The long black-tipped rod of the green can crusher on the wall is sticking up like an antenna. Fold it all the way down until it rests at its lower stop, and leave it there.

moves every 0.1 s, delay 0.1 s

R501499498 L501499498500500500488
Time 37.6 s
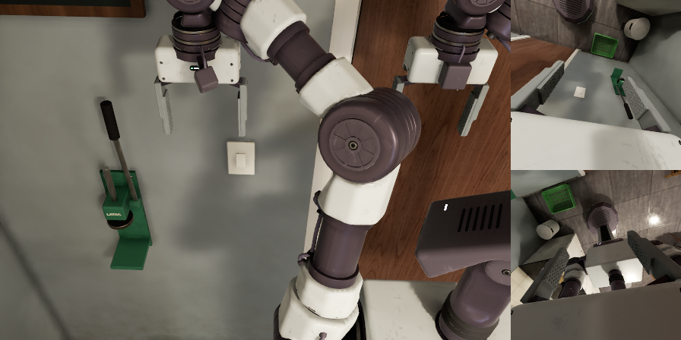C543 R567610392500600500600500496104e622583359 L480608389500600500400500504104e533582354

L496502500498502502500
L487507502495506505478
R501500499 L473515505488512508500
L460522508481519511483
L451526510475524511500
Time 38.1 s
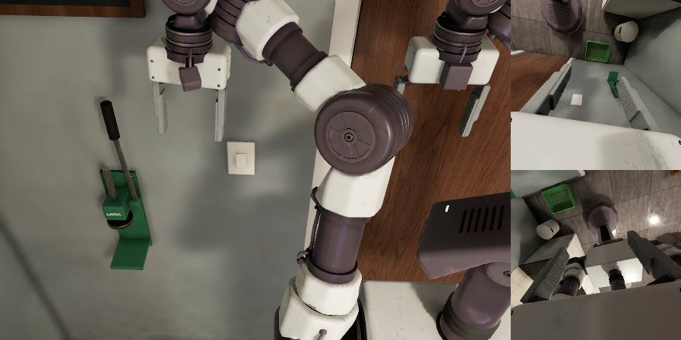C543 R567609392500600500600500496104e622583359 L471613391491599488402493517078e532583358

L447527511471527509500
L449526511467527507500
L453523510464527506500
L460518509462526504500
L466515510461524503500
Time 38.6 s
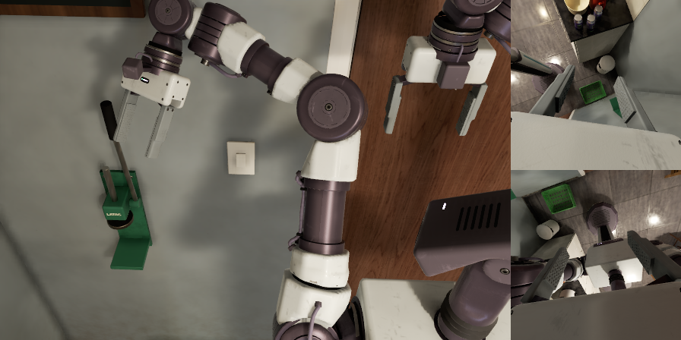C543 R567610392500600500600500496104e622583359 L445626397464577447422507562068e529597388

L471512511460522503500
L474509513459521502500
L477507515458519500500
L479507517457518499500
L481507520456517499500
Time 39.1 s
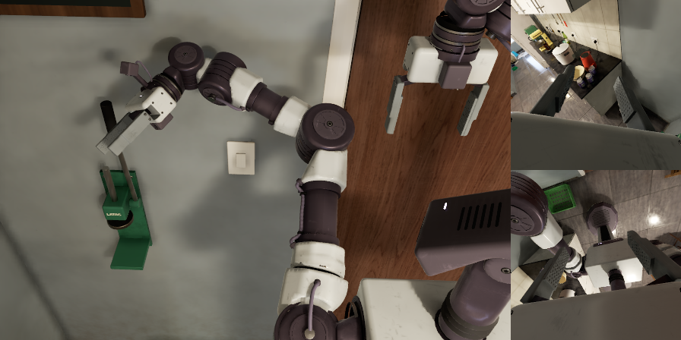C543 R567609392500600500600500496104e622583358 L430633404439527426448557564068e532631414

L483506522456515499500
L486506525456513498500
L488507527456512497500
L490509530455511497500
L491510532455510498500
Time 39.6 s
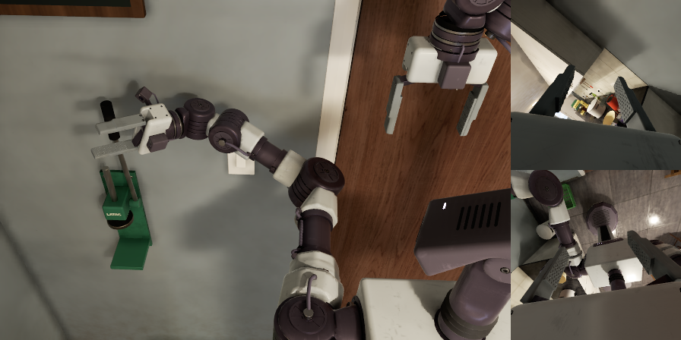C543 R567609392500600500600500496104e622583358 L421637418421476443464592512068e533671422

L493512534455509498500
L495514536456508497500
L498516536456507497500
L500517535458507498500
L502519535459507498500
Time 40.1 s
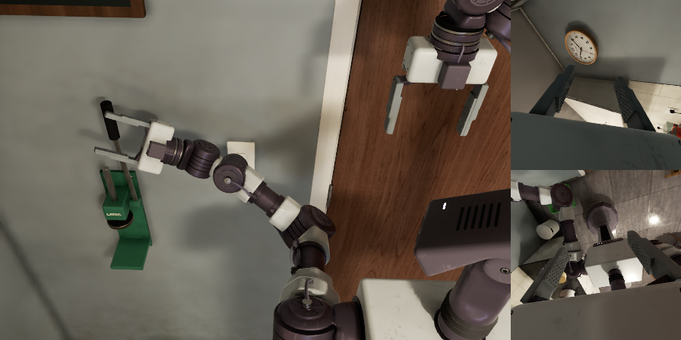C543 R567609392500600500600500496104e622583358 L417644435414453482467580450068e531702416

L504519533461507498500e500523488
L505519531463507499500e501517490
L506520529465507499500
L505519525468506500500
L505516520473506500500
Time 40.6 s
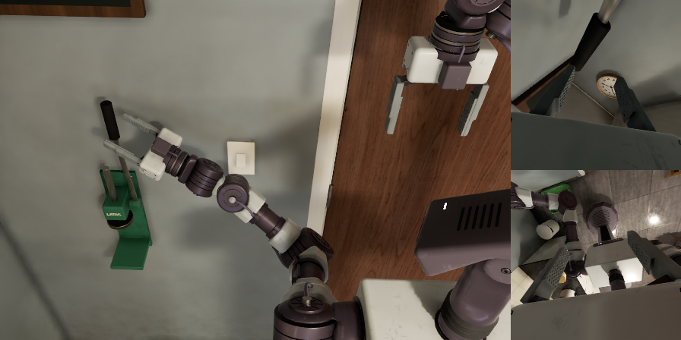C543 R567609392500600500600500496104e622583358 L418656455413461529459525412068e531714409

L504512514480505500500
L504507508486504500500
L502503503493502500500
hold
hold
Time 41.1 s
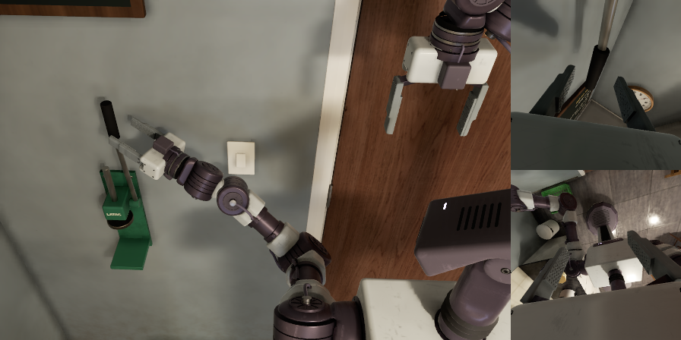C543 R567609392500600500600500496104e622583358 L419661461415472544454500411068e529717408

L501498499500500500500
hold
L499497500
L490494504
L481490508500500500460
L475488511500500500460
L475488512500500500460
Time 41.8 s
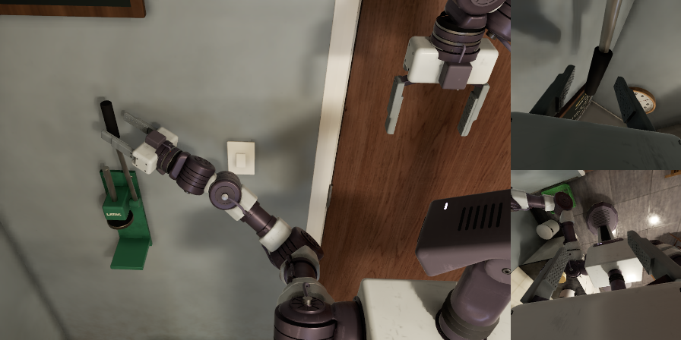C543 R567609392500600500600500496104e622583358 L415659463415472544454500411068e524714410

L480490509500500500460
L488493505500500500460
L495495501500500500460
L500497499500500500463
hold
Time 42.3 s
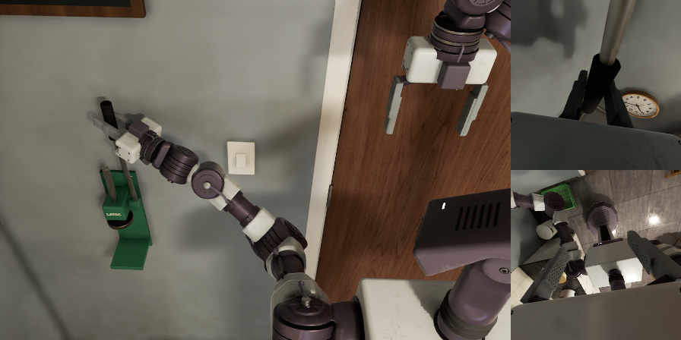C543 R567610392500600500600500496104e622583358 L405655468415472544454500411026e515709413

L502498496501500500500
L501499489503500500500
L501500480507500500500
L500502466512500500500
L500505457515500500500
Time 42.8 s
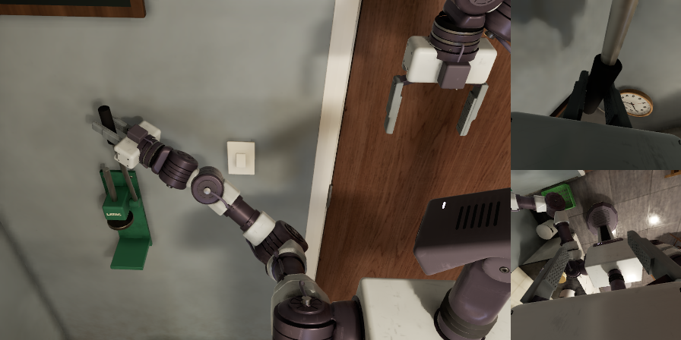C543 R567610392500600500600500496104e622583358 L405656464415470543454505411025e515711412

L499509451517500500500
L499513450517499500500
L499516450518499499500
L499519452517499499500
L499522454517499499500
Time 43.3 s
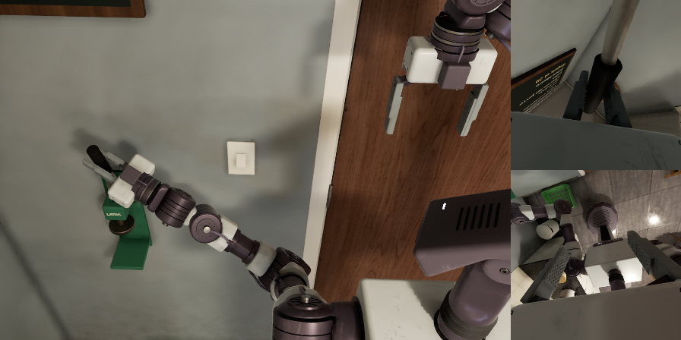C543 R567609392500600500600500496104e622583358 L404662440415459532453532418026e518724403

L500525456517499499500
L500528457517499499500
L500531459518499499500
L500533462517499499500
L500535465517499499500
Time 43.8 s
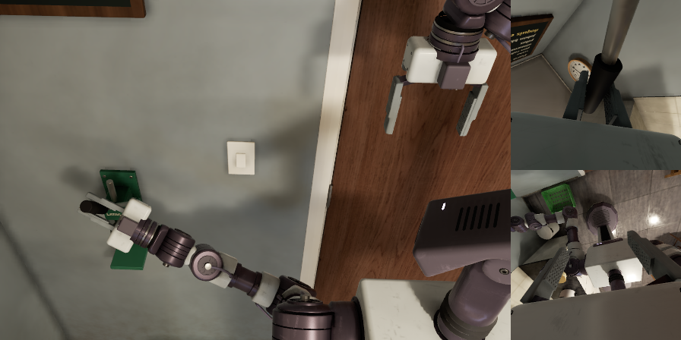C543 R567609392500600500600500496104e622583359 L403678416414451516454560435026e522736392

L500538467517499499500
L500540469517499499500
L500542472517499499500
L500544475517499499500
L500545478517500499500
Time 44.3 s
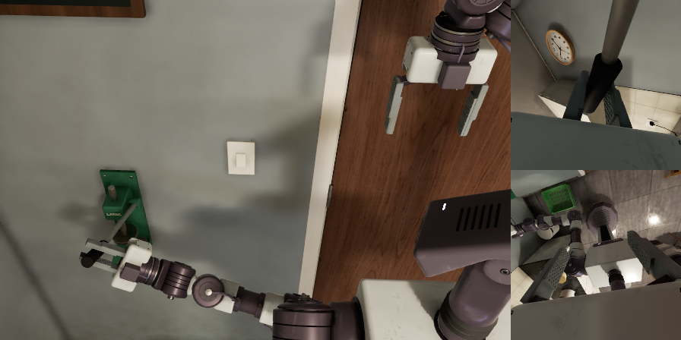C543 R567609392500600500600500496104e622583359 L403699400414449499454578458026e527741384

L500546481517500498500
L501547485517500498500
L501548488517499498500
L501547491516499498500
L501546494516500498500
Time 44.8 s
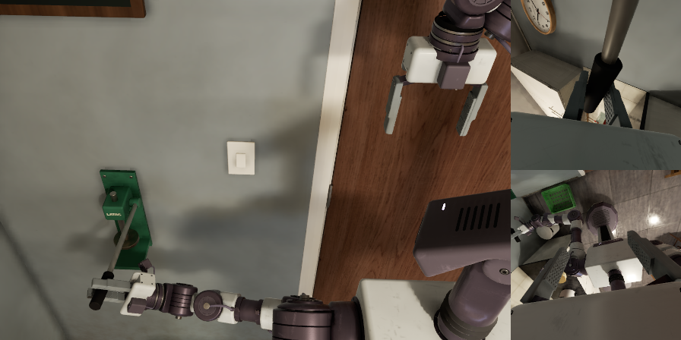C543 R567609392500600500600500496104e622583359 L403724392413453482455588486025e527741384

L501542497515500498500
L501537499513500499500
L501531501511500499500
L501525501508500498500
L501517501505500498500
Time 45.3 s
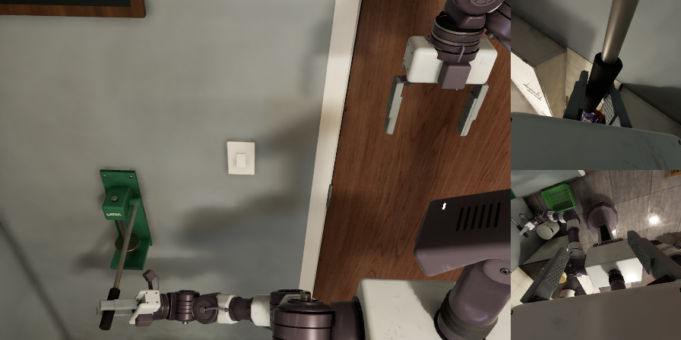C543 R567609392500600500600500496104e622583359 L403745392413460471456589509025e521739387

L501510500503500499500
L501504499
hold
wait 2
L501501499500500499500
L501504499501500499500
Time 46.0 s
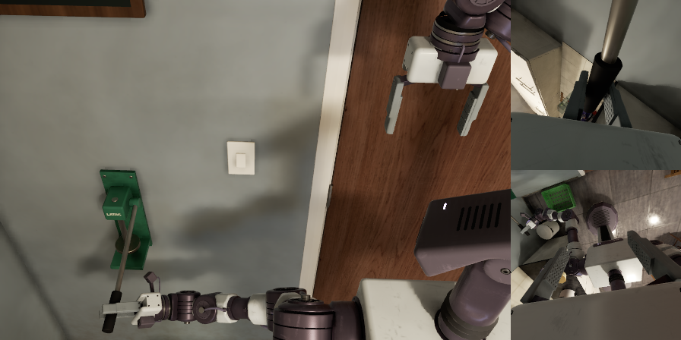C543 R567609392500600500600500496104e622583359 L403749392413462469456589513025e519739388

L501505500502500499500
L501504500
L501504499501500500500
L501504500501500500500
L501505500502500500500
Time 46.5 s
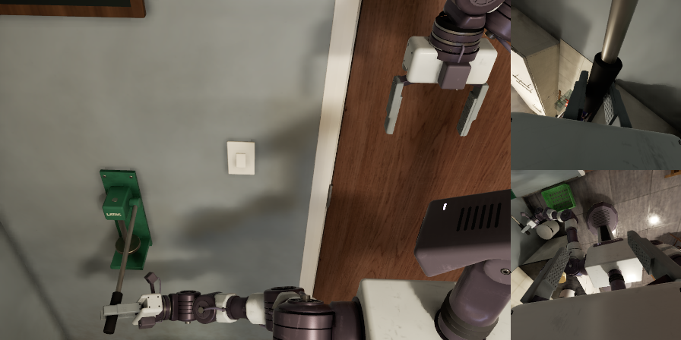C543 R567609392500600500600500496104e622583359 L403751393413463468457589516025e518738388

L501504500
L501499499500500500500
hold
hold
hold
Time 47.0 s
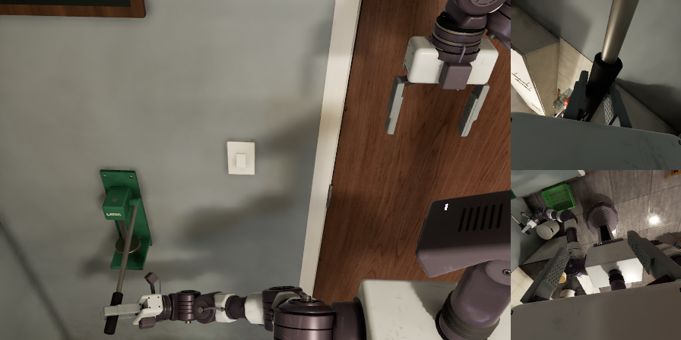C543 R567610392500600500600500496104e622583359 L403752393413463468456588517025e517738389

hold
hold
L501499498501500499540
L502500499501500499540
L503499499501500500540
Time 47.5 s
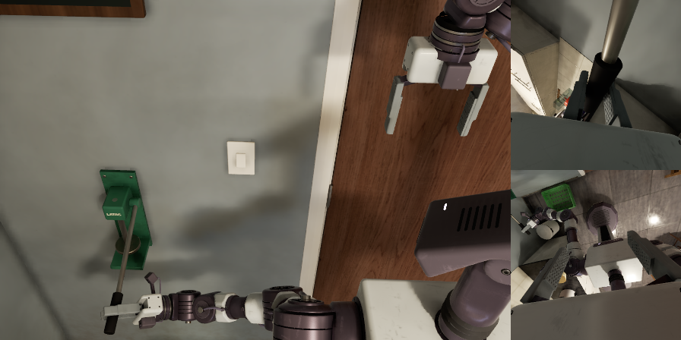C543 R567609392500600500600500496104e622583359 L403752393413464467457588518025e517738389

L503498499500500500540
L504498499500500500540
L510502502500500500540
L518506505500500500540
L528510509500500500539
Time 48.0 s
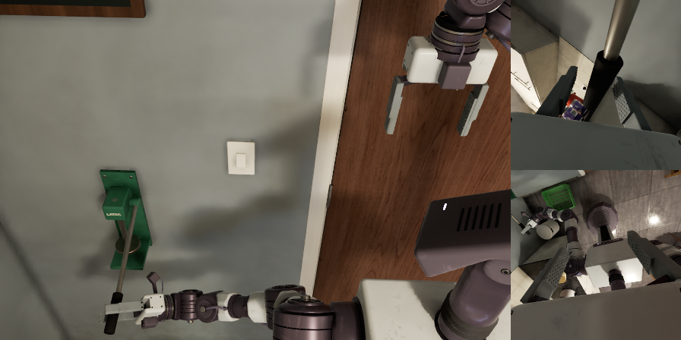C543 R567609392500600500600500496104e622583359 L405753393413464467457589518065e519738389

L536513512
L539514513
L537514512
L528511509
L518507505
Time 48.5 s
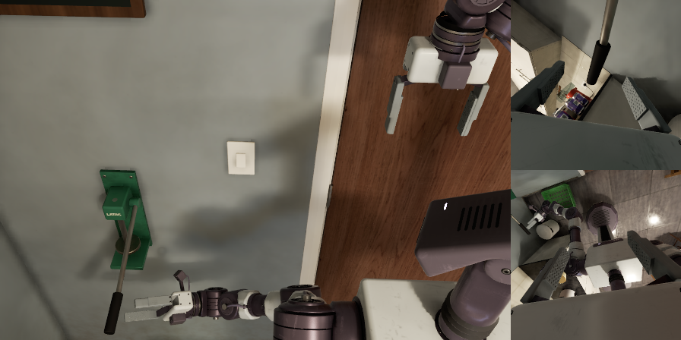C543 R567609392500600500600500496104e622583359 L422760400412464467457589518104e528738389

L508503502
L503500499
hold
hold
hold
